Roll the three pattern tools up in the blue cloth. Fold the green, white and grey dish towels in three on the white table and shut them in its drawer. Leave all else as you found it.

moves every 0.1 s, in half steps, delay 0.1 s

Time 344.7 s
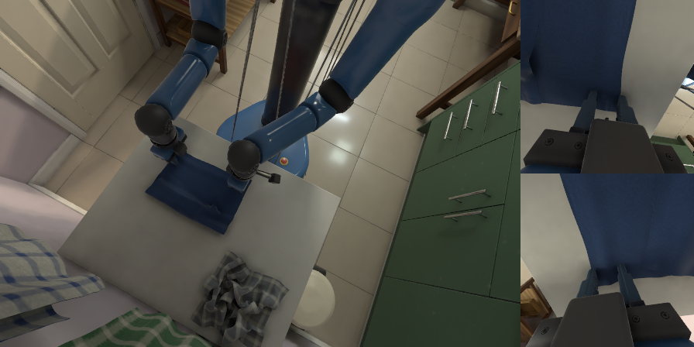C573 R449685319500600501455501411035e475635394 L501685298500600500545500589035e563634347

R500508500500500500495 L500506500500500500495
hold
R500506500
hold
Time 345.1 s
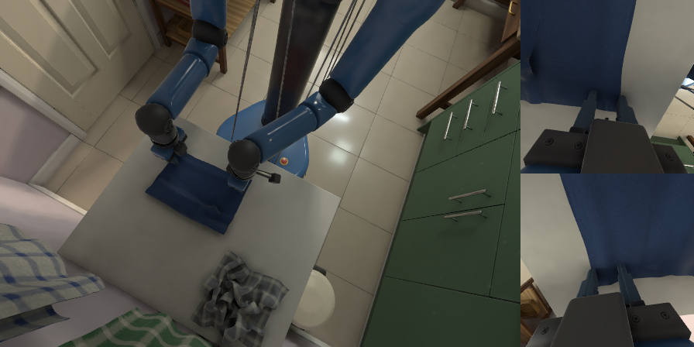C573 R449685319500600500455500411035e475635394 L501685298500600500545500589034e563634347

L499504498
hold
R500508500500500500495 L499506498500500500495
hold
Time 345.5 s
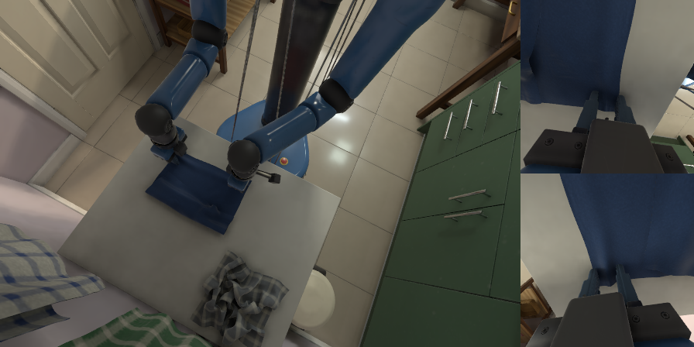C573 R449685319500600500455500411026e475635394 L501685298500600500545500589026e563634347

R499506498502500499495 L499506498500500500495
L499504498
R497508499500500500496 L498504496500500500495
R497508499 L498506496
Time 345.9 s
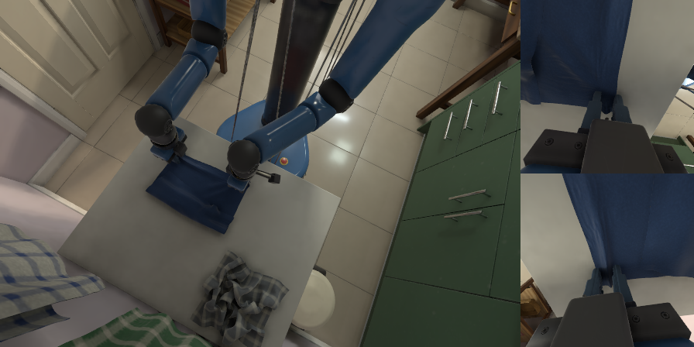C573 R449685319500600500455500411017e475635393 L501685298500600500545500589018e563634347

R499506498500500500495 L499506498500500500495
hold
R497508499502500499497 L500504496500500500496
hold
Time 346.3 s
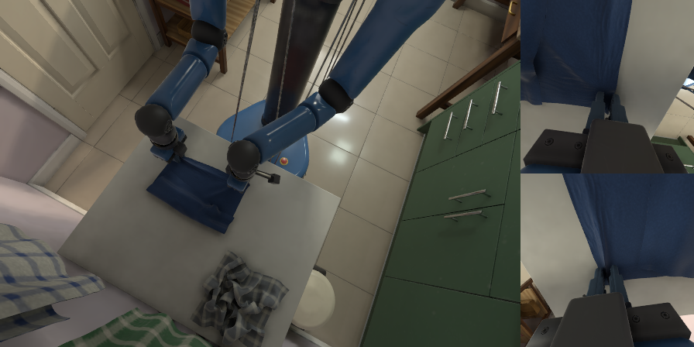C573 R449685318500600500455500411010e475635393 L500685297500600499545501589009e563634347

R497508499500500500497 L499506498
R497508499500500500495
R500508500500500500506
hold
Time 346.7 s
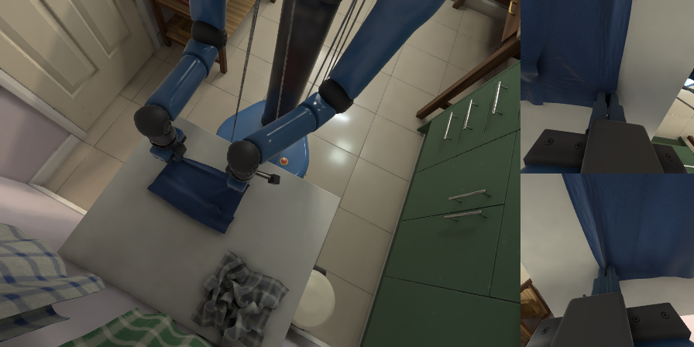C573 R448685318500600500455500411002e475635393 L500685297500600499545501589009e563634347

hold
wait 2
R498508501
hold
R498508501502500499497
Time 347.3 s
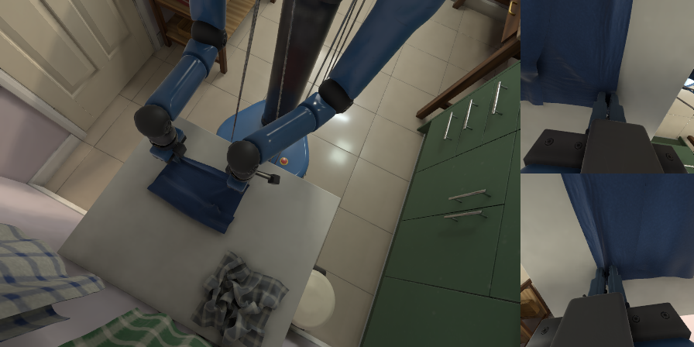C573 R448685318500600500455500410009e475635393 L500685297500600499545501589009e563634347

hold
hold
hold
hold
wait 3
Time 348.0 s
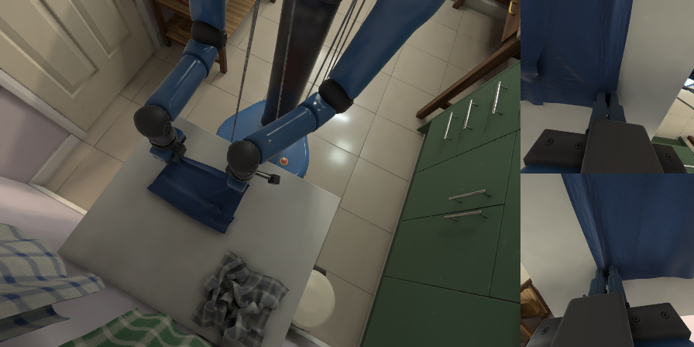C573 R448685318500600500455500410009e475635392 L500685297500600499545501589009e563634347

R499508503501500502506
hold
hold
hold
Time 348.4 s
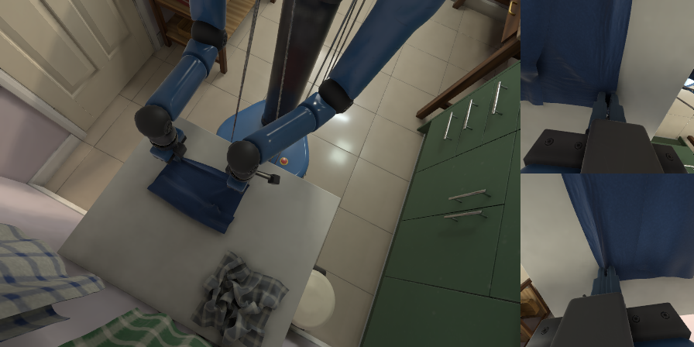C573 R448685318499600500456500410005e475635393 L500685297500600499545501589009e563634347

hold
R500508500502502499497 L501506497500500500497
hold
R498506501500500500500
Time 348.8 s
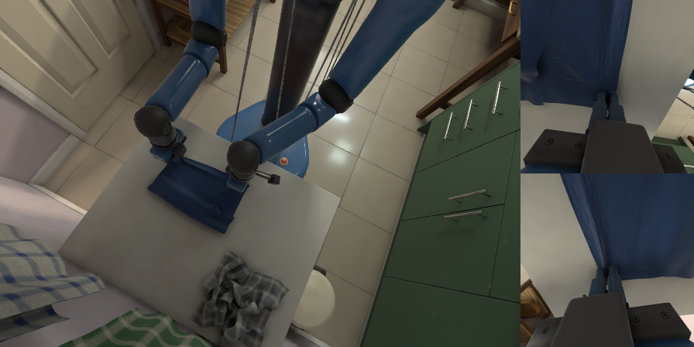C573 R448685318500600500455500411008e475635392 L500685297499600499545501589009e563634347

R498506501500500500505
L499506498
R498508501 L499506498502500499503
R498508501500500500495 L502506499502500499495
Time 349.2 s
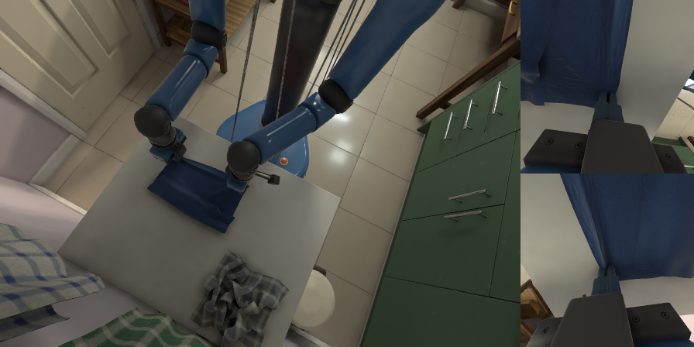C573 R448685318500600500455500411002e475635393 L500685297499600499545501589004e562634347

L501506497
R499506498
hold
L502508499
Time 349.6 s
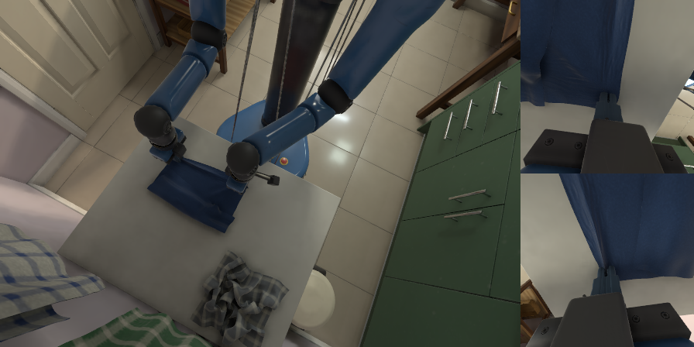C573 R448685318500600500455500411002e475635392 L500685297499600500545500589002e562634346

R498508501
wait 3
R500506500 L502506499
hold
R498508501 L502508499
hold
hold
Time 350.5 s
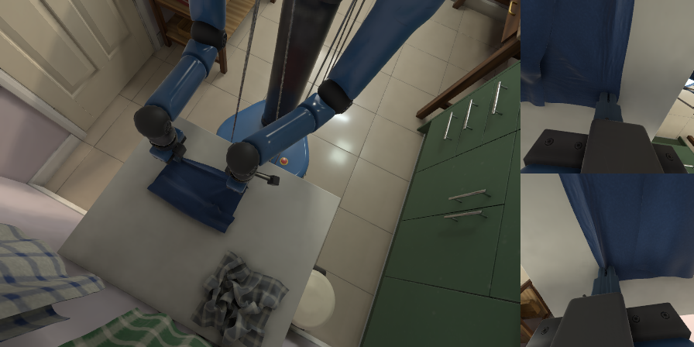C573 R448685318500600500455500411002e475635392 L500685297500600500545500589002e562634346

R498500496 L500498496
R497494495498500501500 L498488492497500499500
R496482493496500502500 L495476489
R494472492496500504500 L494464487496500502500
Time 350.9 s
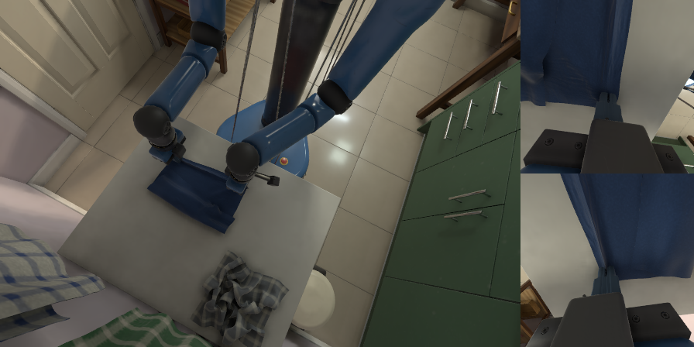C573 R448684317500600499455499411002e475635392 L500684296500600499545501589002e562634346

R495470489496500504500 L495460485
R494470488495500503500 L493462481496500502500
R493472486495500503500 L489464479496500500500
R491474482495500503500 L488466477494500501500
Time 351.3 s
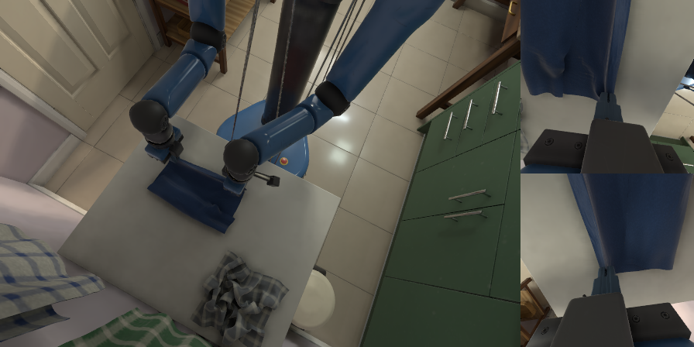C573 R447678315497600496455495411002e474635391 L498676292498600497545504589002e559633344

R490476480495500503500 L487468475495500503500
R488478481495500503500 L486470473495500503500
R488478481495500503500 L486470471495500503500
R488480477 L486472471495500503500
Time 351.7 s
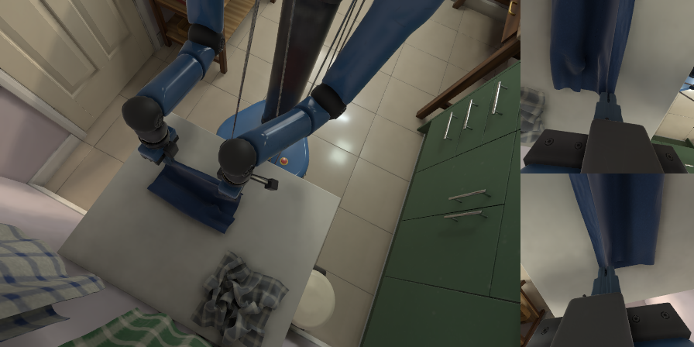C573 R445673311495600492455491411002e473634388 L495668287497600493545508589002e556632341

R487482475 L484478468
R487486475 L483482466
R486488473 L482486464
R484490472 L482490464
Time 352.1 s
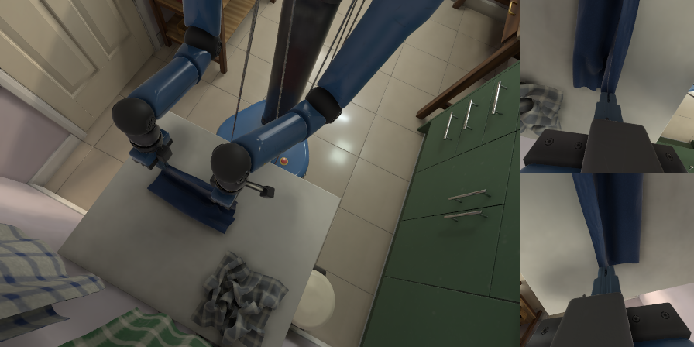C573 R442669305495599490455489411002e471633383 L492663280495599491545510589002e551630336

R485496474502500499500 L482492464502500499500
R486498473504500498500 L482496464
R486502473505502497500 L484502463504502498500
R486506473505502497500 L484508463505502497500
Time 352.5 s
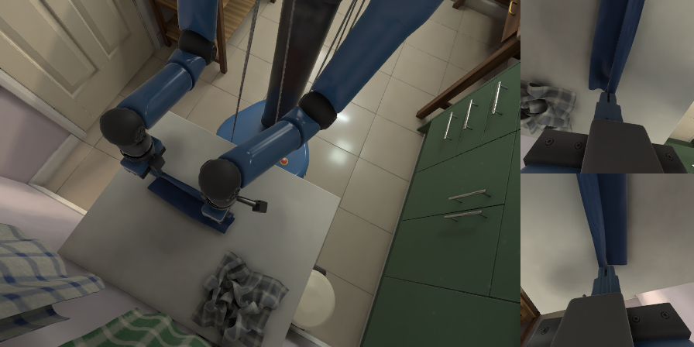C573 R439667299496600492455491411002e468630376 L487662272496600492545509589002e545626329

R486510476505502497500 L482512464505502497500
R487512478505502497500 L483514466505502497500
R488514477505502497500 L485518470505502497500
R489518479508502498500 L486522473506502495500
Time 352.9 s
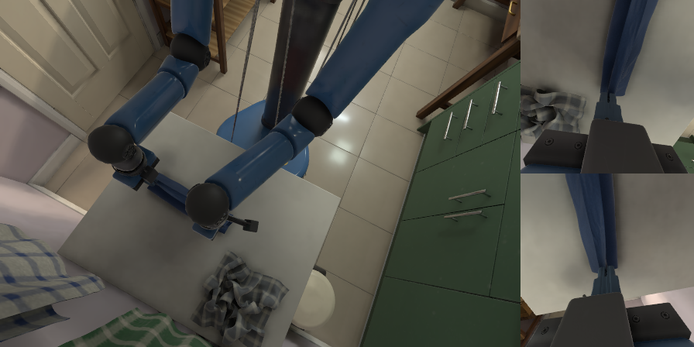C573 R436669294498600496454496412002e465626369 L484664265498600496547504588002e540620321

R489520483510502497500 L488528477506500495500
R490520485509502495500 L491532478509500495500
R491522487509502495500 L492534479509502495500
R493524486509500495500 L492534484509502495500
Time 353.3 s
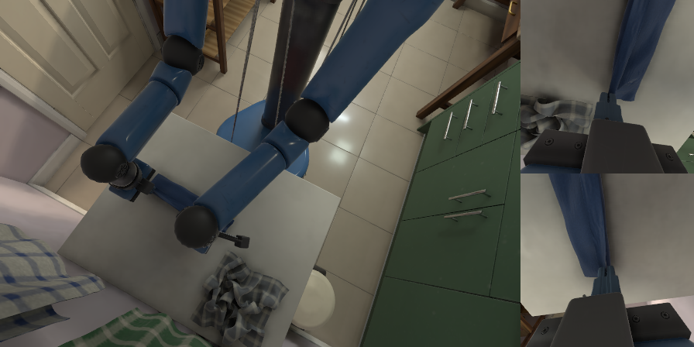C573 R434674290501600503452503412002e462622361 L481670259502600502547497588002e535614314

R495526489509502495500 L495536487509502495500
R495524494509502495500 L497536490507502496500
R496520496507502496500 L497530495505502497500
R498514496 L499522498505502497500
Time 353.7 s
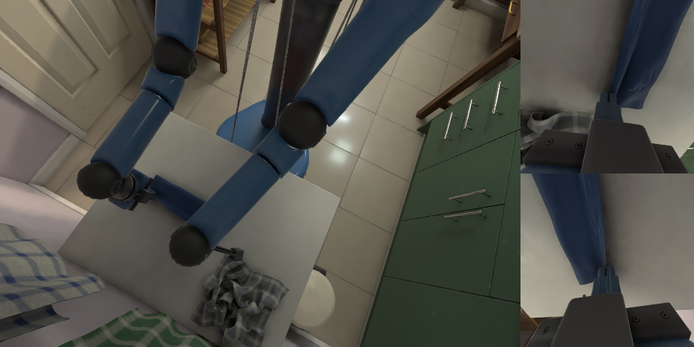C573 R432680287505599511451512413002e459617354 L479679255505599510549488587002e529605307

R499508498503500501500 L502512499
hold
hold
hold
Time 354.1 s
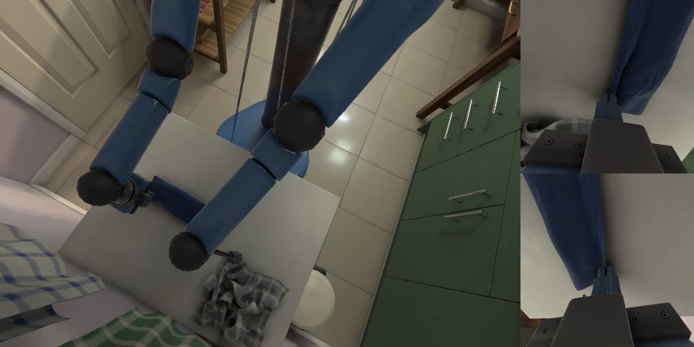C573 R432682286506599513451514414002e458615352 L479682255506599513549486586002e527600304

hold
R497502499493500504500 L500504500492500502500
R496506496486502507500 L499508498485500505500
R496506496484502508500 L500508500482500509500
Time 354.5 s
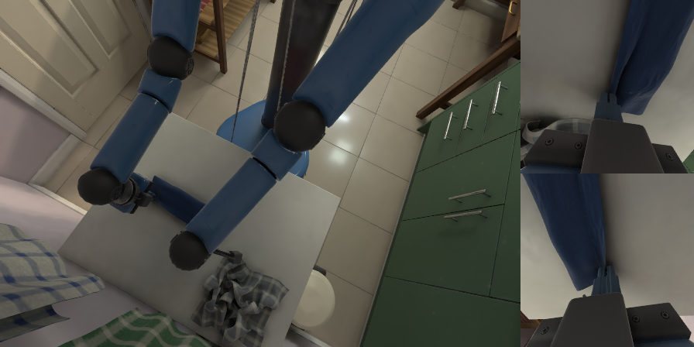C573 R432682286505599511451512414002e458616353 L479682255506599510549488586002e528602305

R496506497484500508500 L500506500484500508500
R497504499489500505500 L500506500491500505500
R499502498
hold
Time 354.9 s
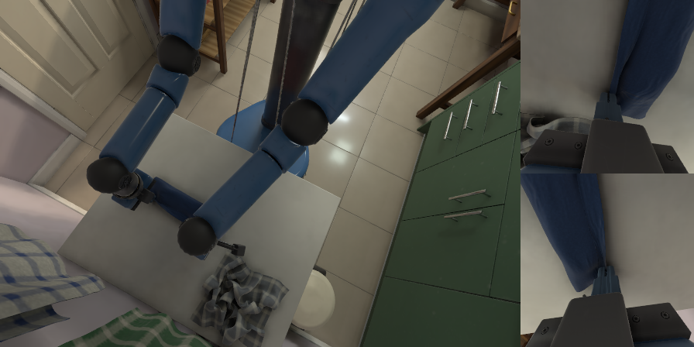C573 R431683285500600500450500413002e461620359 L479683255500600500550500587002e532610311

L502506499
hold
L500498500
R498502501
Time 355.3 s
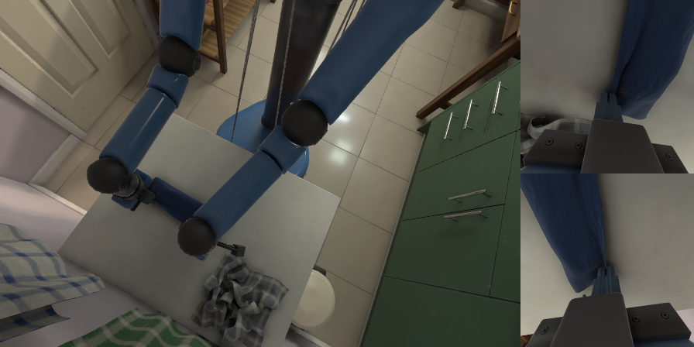C573 R431683285500600500450500414002e461620359 L478683254500600500550500587002e532610311

L500502500
hold
R500500500500500500510 L500502500500500500510
R500500500500500500509 L500502500500500500509
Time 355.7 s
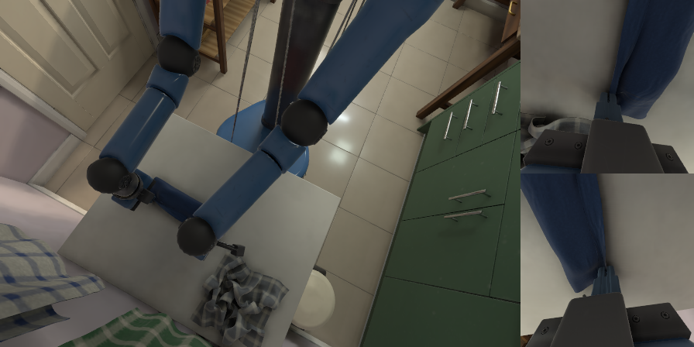C573 R431683285500600500450500414002e461620359 L478683254500600500550500587002e532610311

hold
hold
hold
hold
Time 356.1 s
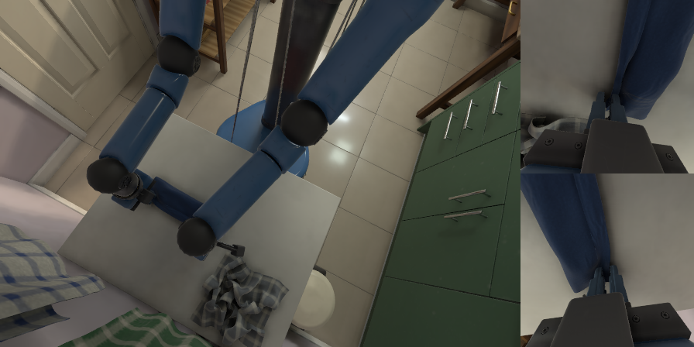C573 R431684285500600500450500414012e461620359 L478683254500600500550500587012e532610311

L501500502
hold
hold
L500502500
R498500496 L501504497496500502500
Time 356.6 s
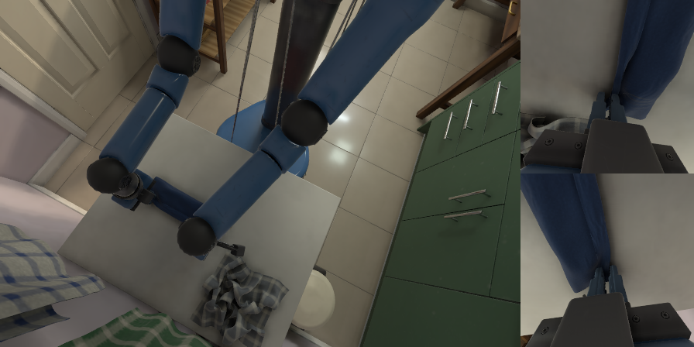C573 R431684285500600500450500414011e461620359 L478683254500600500550500587011e532610311

R496502493498500501500 L499508494492500502500
R495502489496500502500 L497510490488502504500
R494504487496498502500 L493508486487502506500
R492504484496498502500 L492506484489500505500
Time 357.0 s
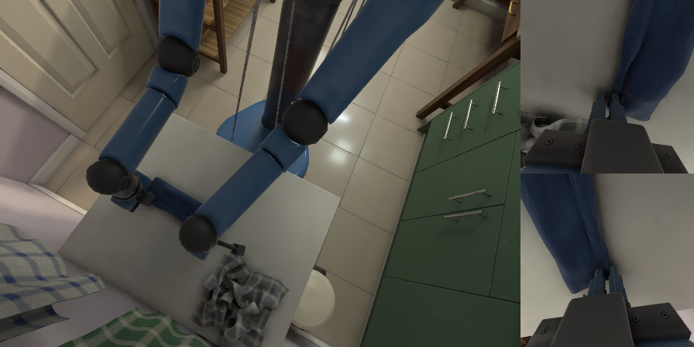C573 R430684283499600499450499414011e460620358 L478684253498600495550505586011e533612313

R492502484496500502500 L495506485489500505500
R491500482495500503500 L495508485489500505500
R491500482495500503500 L495508485491500505500
R491502482496500502500 L495508485491500505500
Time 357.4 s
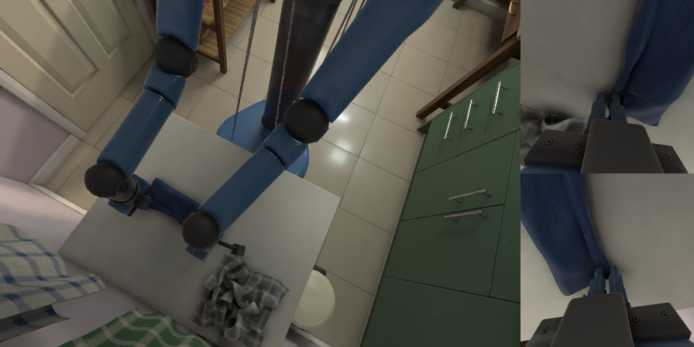C573 R428684280498600495450495413011e459618356 L476684250494599488550514585011e534613314

R491502482496500502500 L494508483491500505500
R491500482496500502500 L494508483490500503500
R492500484496500502513 L495508485490498503513
R494490492496500502500 L498498492
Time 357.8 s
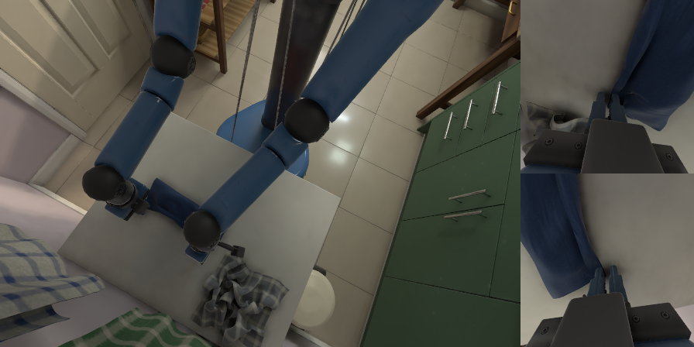C573 R427684276496600492451492413011e458616354 L475684247491598482550520584011e535614315

R496478502498500501530 L504486496496500502530
R499468512 L509472500498500501500
R502464517500500500539 L513464507502500499527
R504468516 L509468509
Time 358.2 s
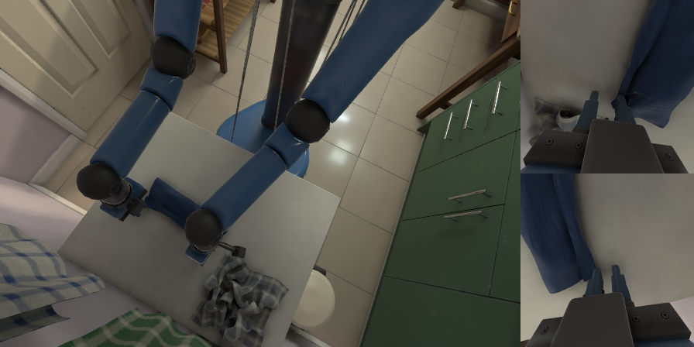C573 R426680276496599491451490414025e459618356 L476681246490597479549523584038e537616316

R504478512 L507478505502500499500
R500490504 L504488503
hold
hold
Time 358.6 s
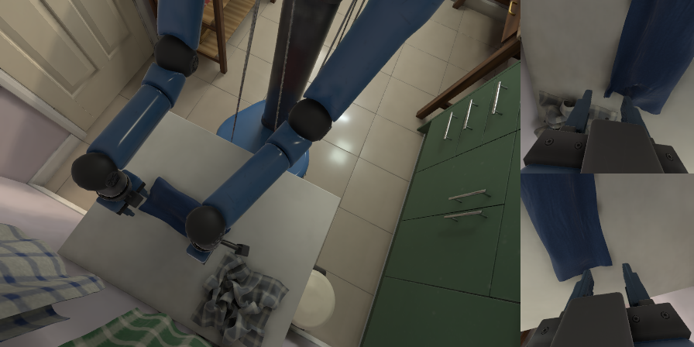C573 R426675279496599491451490414050e459619358 L477676247490598480549522584050e538617317

hold
R501498502
R504498507500500500506 L503498505502500499507
R510500520503502501500 L513498516505502497500
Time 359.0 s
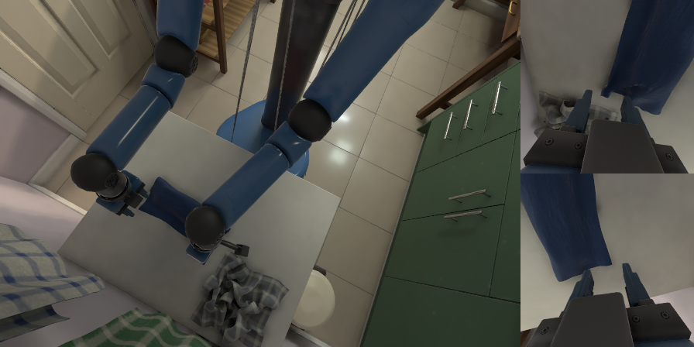C573 R426675279496599491451490414050e459619358 L477676247490598481549522584050e538617317

R519500537504504500518 L522498531511502495522
R529498557505504497500 L536496549516502492500
R533502566509504495504 L542498557519504488506
R527512554509504495500 L531508545517504489500
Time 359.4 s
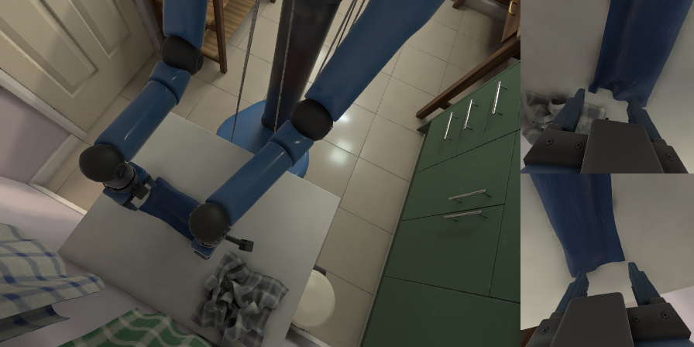C573 R430675286496600494449493415068e462624364 L482675254494599488551513585072e540620319

R516518532507502496500 L518516527514502493500
R507518514505500497500 L508518512511500495500
R502514504504500498500 L502514504505500497500
hold
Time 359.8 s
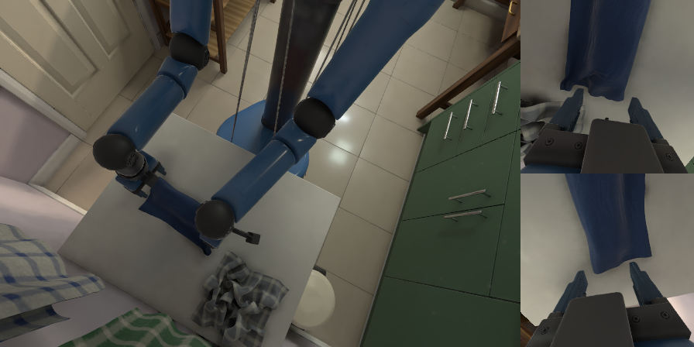C573 R434678295499600499447498415072e465627369 L487678261500600499553501585077e541620320

R500500500
hold
hold
R502504499 L500504500
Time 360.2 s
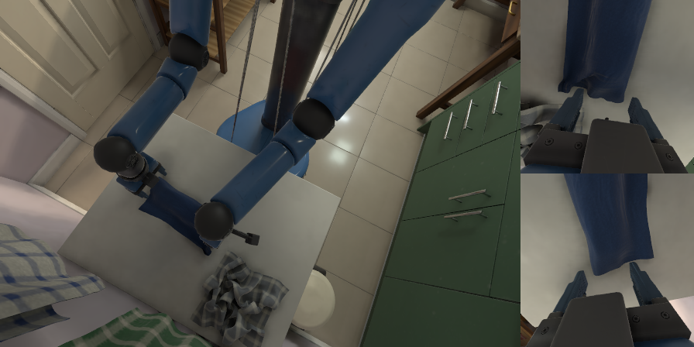C573 R434679295499600500447499415072e465627369 L487679261500600500553500585077e541620320

R501508497 L498508501
R504512498501500497500 L496512502
R504514498 L495516503
R504516498 L496516504
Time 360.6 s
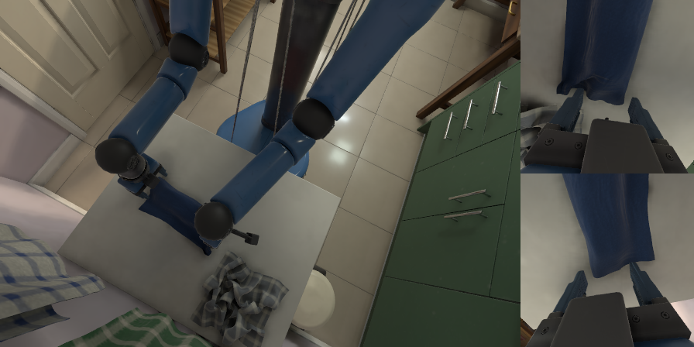C573 R435681294500600500447500415072e464626369 L487681261500600500553500585077e541620320

R505516497 L497516504
R505512497 L496514502
R504508498 L496510502
hold
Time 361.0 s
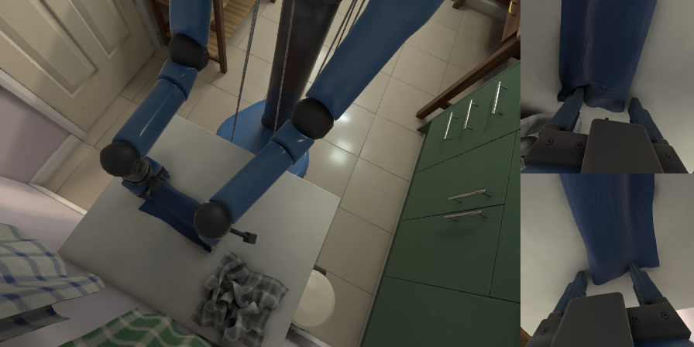C573 R435684294500600500447500415072e465626368 L486684262500600500553500585077e540620320

hold
R500500500
hold
R500500500500500500497 L500500500503500501497
hold
